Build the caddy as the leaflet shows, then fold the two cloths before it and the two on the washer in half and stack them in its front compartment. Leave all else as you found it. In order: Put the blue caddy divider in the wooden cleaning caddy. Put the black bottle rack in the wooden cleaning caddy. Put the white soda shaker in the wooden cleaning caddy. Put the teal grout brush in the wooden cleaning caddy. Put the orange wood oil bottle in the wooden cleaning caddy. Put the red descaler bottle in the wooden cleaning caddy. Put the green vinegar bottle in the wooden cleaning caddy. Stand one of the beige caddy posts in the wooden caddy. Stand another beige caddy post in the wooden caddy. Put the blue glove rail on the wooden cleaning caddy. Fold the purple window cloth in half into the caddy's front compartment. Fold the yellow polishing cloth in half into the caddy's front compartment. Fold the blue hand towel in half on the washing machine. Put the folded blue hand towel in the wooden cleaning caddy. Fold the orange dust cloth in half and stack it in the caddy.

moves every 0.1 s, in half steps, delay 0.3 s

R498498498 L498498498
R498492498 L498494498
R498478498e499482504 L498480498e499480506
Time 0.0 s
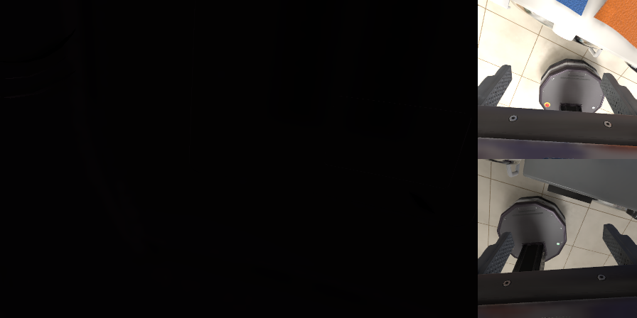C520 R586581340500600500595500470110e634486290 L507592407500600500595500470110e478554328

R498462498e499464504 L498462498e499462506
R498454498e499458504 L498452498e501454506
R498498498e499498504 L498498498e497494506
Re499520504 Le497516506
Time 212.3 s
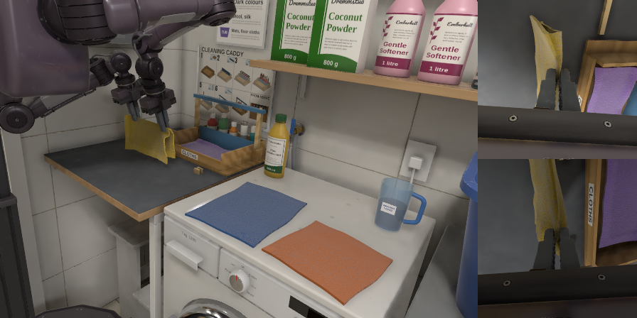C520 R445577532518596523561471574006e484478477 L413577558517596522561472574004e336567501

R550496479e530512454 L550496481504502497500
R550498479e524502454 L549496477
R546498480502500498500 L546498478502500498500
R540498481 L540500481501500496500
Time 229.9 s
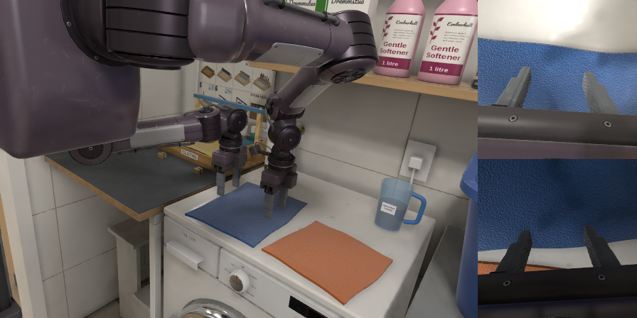C520 R534606455501600502557497582063e541496390 L502604478502600503557496582063e419559436

hold
R498502498 L498502500
R498504498 L498506500
R498504498 L498506498
R498504500 L496506499
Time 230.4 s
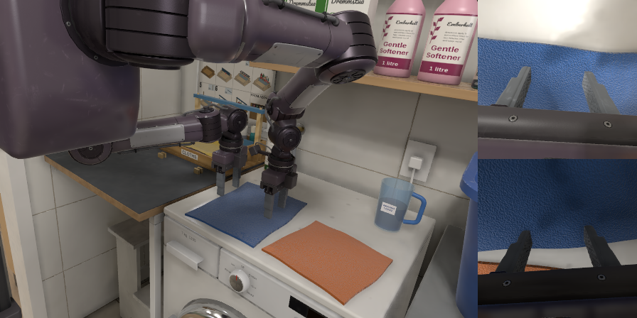C520 R534606454501600502557498582063e541497390 L502604477502600503557497582063e419559436

R498504500 L496508501
R498504498 L498508500
R498506498 L498506498
R498506498 L498506498
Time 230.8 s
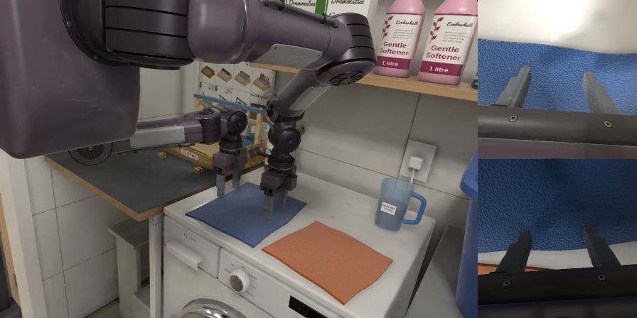C520 R534607454501600502557498582063e540497391 L502606477502600503557497582063e419559436

R498506498 L498506500
R498506498500500500493 L498506500500500500493
hold
hold
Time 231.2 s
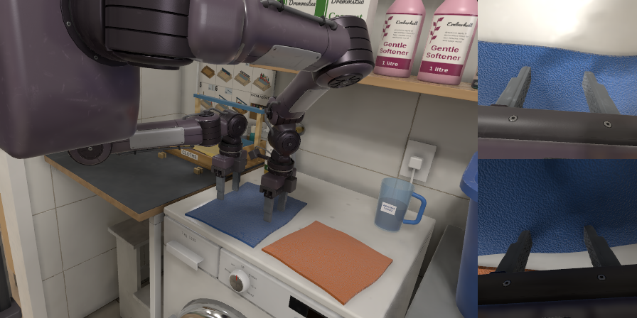C520 R534609454501600502557498582063e540498391 L502608478502600503557497582063e419559436

hold
hold
R498498500 L498502498
R498500500500500500493 L498506498500500500494
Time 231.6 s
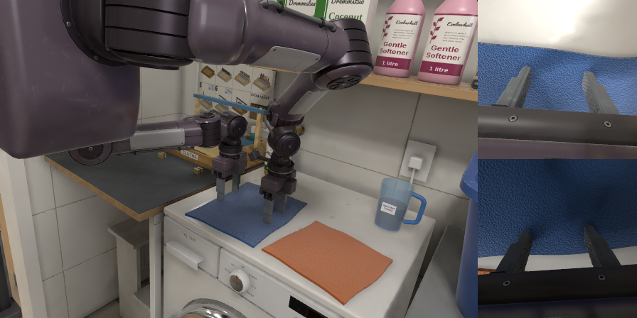C520 R534610454501600502557498582063e540499391 L502609478502600503557497582057e419559436

L498506498
R498500498500500500494 L496506501500500500494
R498502498
R498502498500500498494 L498500498500500500493
